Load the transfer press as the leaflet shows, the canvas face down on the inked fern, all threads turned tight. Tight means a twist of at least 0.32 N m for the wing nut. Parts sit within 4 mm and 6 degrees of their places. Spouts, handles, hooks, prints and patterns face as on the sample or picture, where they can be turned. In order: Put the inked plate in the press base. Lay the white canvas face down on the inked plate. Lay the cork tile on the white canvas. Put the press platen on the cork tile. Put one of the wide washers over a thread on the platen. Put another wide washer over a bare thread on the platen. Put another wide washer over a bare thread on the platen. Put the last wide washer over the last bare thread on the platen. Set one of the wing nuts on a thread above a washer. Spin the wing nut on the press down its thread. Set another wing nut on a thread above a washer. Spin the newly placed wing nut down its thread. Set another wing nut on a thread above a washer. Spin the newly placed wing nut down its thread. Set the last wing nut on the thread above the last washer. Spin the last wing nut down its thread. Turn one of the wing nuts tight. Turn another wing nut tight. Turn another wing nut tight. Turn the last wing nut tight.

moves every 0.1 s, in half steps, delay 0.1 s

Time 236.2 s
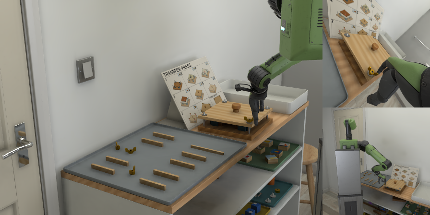C518 R585662709506600494511505599044t515508625i515591625m506544574r490541566e639581715

R483498480494500508500i499495501
R476498484494500508500i500494501
R470500492496498508500i501493501
R469500501500498506500i502493500
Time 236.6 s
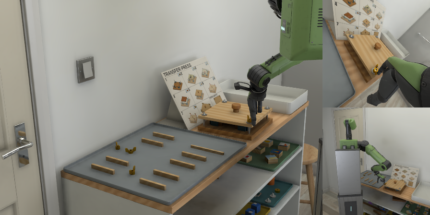C518 R580662706501600491511509599044t515508625i513589625m506544574r490541566e638583714

R470500511502498506500i502493500
R474502517503498503500i502493500
R480502523504496501500i502496500
R491502526506498498500i502500500
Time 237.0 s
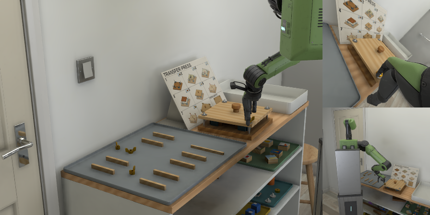C518 R575662709498600494509506599039t515508625i515580625m506544574r490541566e635584716

R502502527507500496500i501503500
R512504526506500494500i501504501
R520504519506500492500i500506500
R527502513504502492500i500506500
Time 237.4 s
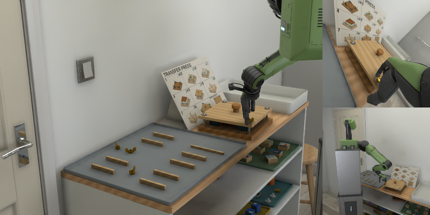C518 R577663714502600498509502600039t515508625i516581626m506544574r490541566e634582718

R528500504502502493500i499506500
R530500497500502494500i499506500
R527500487498502494500
R523500480495504497500i498504499
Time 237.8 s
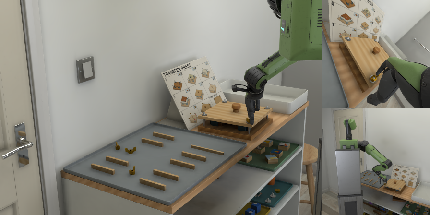C518 R583663713507600498510501599042t515508625i516587626m506544574r490541566e636581717

R515498474494504500500
R508498472492502502500i498499500
R496498474493500504500
R488498476494500506500i499496500
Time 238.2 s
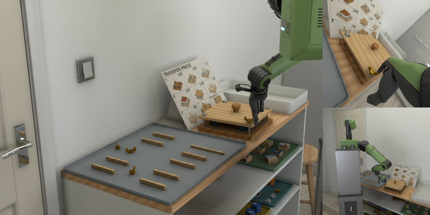C518 R585663708505600494511506599045t515508625i514591625m506544574r490541566e639581715

R480498481494500508500i500494500
R473498487496500508500i501494500
R470498497498498507500i501494501
R470500503500498506500i501494501
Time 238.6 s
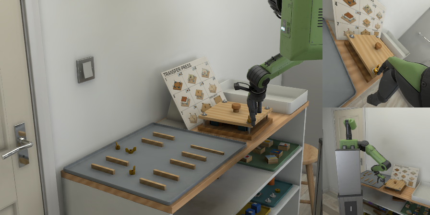C518 R580662706500600491511509599043t515508625i513588625m506544574r490541566e638583714

R473500513502498506500i502494501
R474500518503496503500i503493501
R482502524506496500500i503496500
R494504527508498498500i502501500
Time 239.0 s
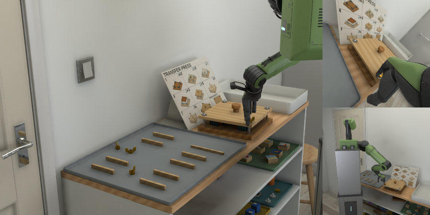C518 R575663709498600494509506599039t515508625i515579626m506544574r490541566e635584716

R504504526507500496500i501504500
R513504523506500494500i501506500
R522502518504500492500i500508500
R527502513504502492500i499509500
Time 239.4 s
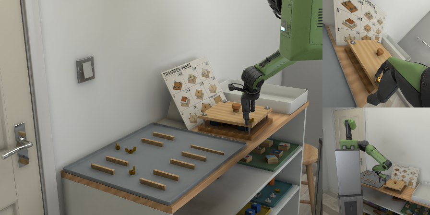C518 R577663713502600498509502600038t515508625i517579626m506544574r490541566e634582718

R525502505502502493500i498510500
R520502498i498510499
R516500497i498510499
R513500500499502498500i497509499
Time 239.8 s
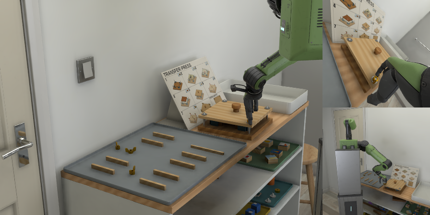C518 R580663714505600498509501600041t515508625i517584625m506544574r490541566e635581718

hold
Ri497506499
Ri497504499
Ri497503499
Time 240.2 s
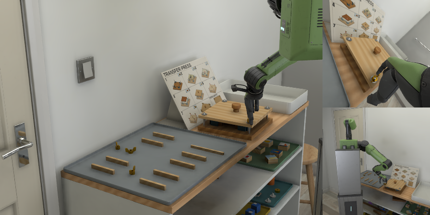C518 R581663714505600498509501600043t515508625i515588625m506544574r490541566e635581718

hold
Ri498502500
R502496499i498501500
R498492501502500499500i498500500
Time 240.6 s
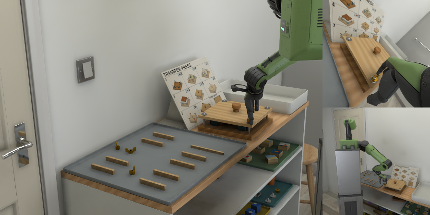C518 R581663714505600499510501600043t515508625i515588625m506544574r490541566e635581718

R500482500503498497500
R502472499505496496500i499499500
R508470504506496494500i500498500
R509476510508496493500i502498500
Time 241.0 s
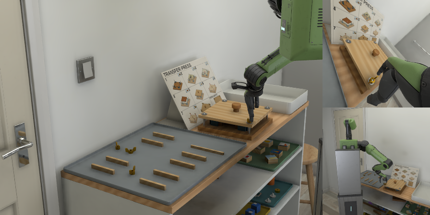C518 R581658714508600502507497600043t515508625i513588625m506544574r490541566e634579720

R512486513506498494500i502498500
R512494513505500494500
R507498508503500497500
hold
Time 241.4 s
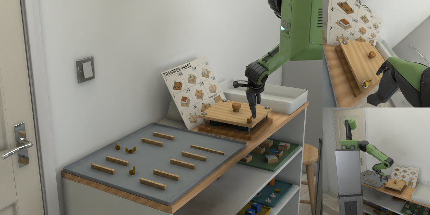C518 R584656717511599506506493600042t515508625i515586625m506544574r490541566e633577722

hold
hold
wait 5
R489502491497502505500
R477504480494506508500
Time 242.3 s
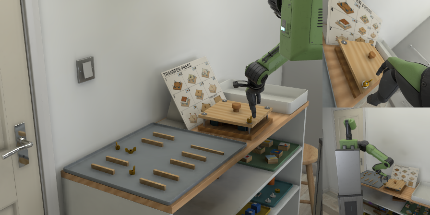C518 R583657717510599506506494600042t515508625i515586625m506544574r490541566e633577721

R471504473493508511500
R473504475491506513500
R477508480493506511500
R481516485492508509500
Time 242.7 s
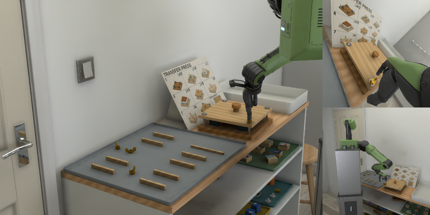C518 R577658711502600500512500599042t515508625i515586625m506544574r490541566e634582718

R487526491494508506500
R495530497495506504500
R500522500497504503500
hold
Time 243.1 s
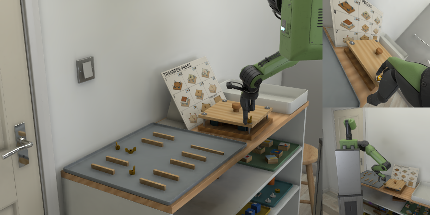C518 R575663710499600497516503599042t515508625i515586625m506544574r490541566e634586714

R500500494498500501500
R501498489496500501500
R504498484
R507498483496500499500
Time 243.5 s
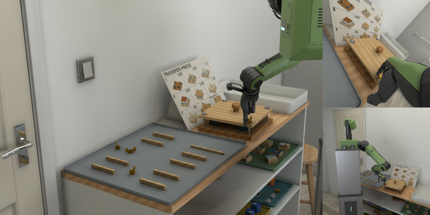C518 R575663708498600495516506598042t515508625i515586625m506544574r490541566e635587713

R512498486
R517498488497502499500
R520500492499504496500
R524500495500502494500i499498501
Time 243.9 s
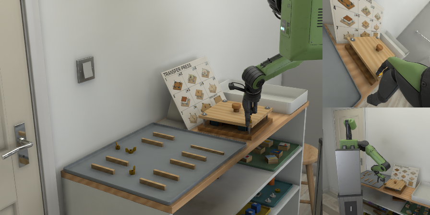C518 R578663706499600493517507598043t515508625i516587625m506544574r490541566e637586712

R525500499500502494500
R525502505502502493500i497497500
R524502509504502492500
R521502512505502494500
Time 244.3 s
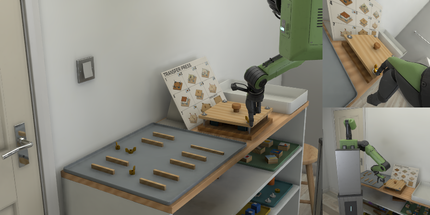C518 R581663706503600494518506598040t515508625i516582626m506544574r490541566e638585713

R515502516505502494500
R510504520505502494500i498504500
R504504520505500496500i499505500
R500502519506500498500i499506500
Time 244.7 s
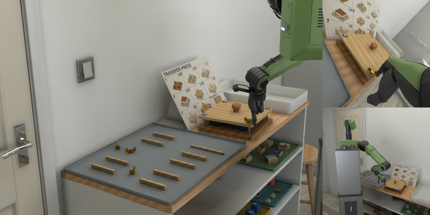C518 R584663710506600497518502598040t515508625i514582626m506544574r490541566e638584714

R493502519i500506499
R488502516504498501500
R483500512i501504499
R482500510501498504500
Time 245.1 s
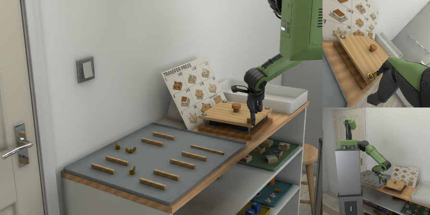C518 R583663713506600500518499598042t515508625i513586625m506544574r490541566e636584715

R485500505i502503500
R490498501
R496496499
R502492499500498500500i501501501
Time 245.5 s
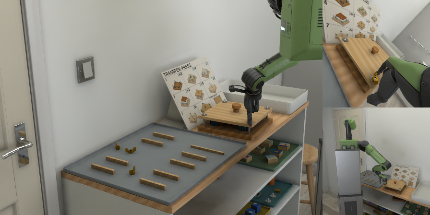C518 R580663714505600501517498598043t515508625i515587625m506544574r490541566e635585715

R504482499501496497500i501500501
R504472499505496496500i501498501
R508470504506496494500i500497500
R512474511508496493500
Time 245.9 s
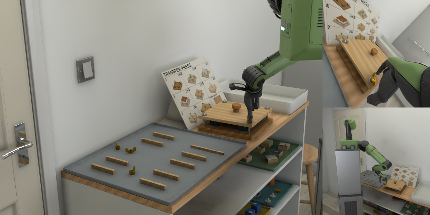C518 R581659714506600503515496599043t515508625i516587626m506544574r490541566e634582718

R513484515508498493500
R511494515506500494500
R507498508
hold
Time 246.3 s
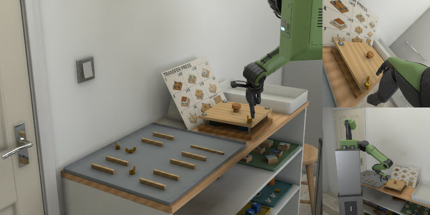C518 R583656717511599508513491599042t515508625i516585626m506544574r490541566e634580720

hold
R500500500
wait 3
R502500499
hold
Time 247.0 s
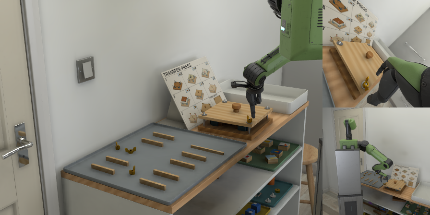C518 R584656717511599508513490599042t515508625i515585626m506544574r490541566e634579720

R500500500
hold
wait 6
R487488491498496501500t500505500i499493500
R467480483498492501500t500510500i499489500
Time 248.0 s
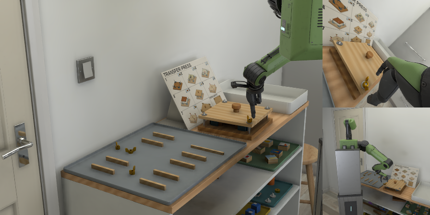C518 R583656717511599508512491599040t515509625i515584626m506544574r490541566e633579720

R441482478495488504500t500510500i500489500
R418494479494488506500t500509500i500488500
R398502481492486509500t500509500i500487500
R386510485491486511500t500510500i500493500
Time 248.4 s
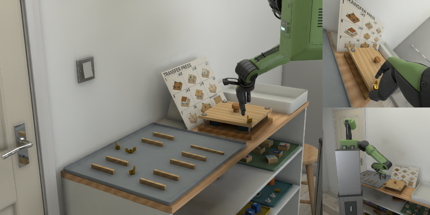C518 R566654712506600504504495600020t515521625i515568626m506544574r490541566e627588717

R380512485489488512500i500496500
R380514485489488512500t501510497i502487496m500500499r500500499
R378514485489488512500t500503500i500498500m499500500r500499500
R378514485489488512500t501506498i501494498r500499500
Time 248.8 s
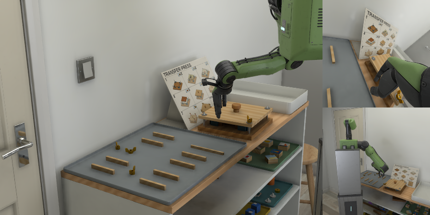C518 R541657709498600496495503600004t515531623i516558624m506544574r490540565e613602709

R380514483488488510500t501513496i502489496m500500497r500500498
R381516480488486510500t500499501i500504501m501500500r500501500
R381516480488486510500t499495502m500500501r500500501
R380516478488486508500m500500502
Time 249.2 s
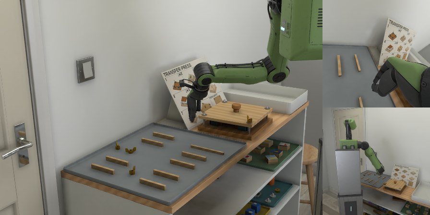C518 R515660705493599487485512598003t515534624i516560625m506544574r490540565e596611699

R384518475487486506500
R387518472489484505500i499501500
R393518472489484505500
R401518470489486505500
